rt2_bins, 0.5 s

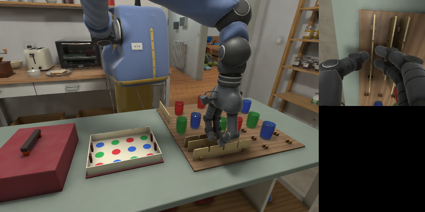R 874 -22 86, 1 -1 -100, -99 16 -1, 10, tips 0 -17 176, 15 16 178, -15 16 178. Base. Camera 1199 -388 404, -82 39 -42, 42 91 1

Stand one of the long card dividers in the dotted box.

0 128 127 108 128 128 128 236 128 128 128 128 128 128 128 128 128 128 128 128
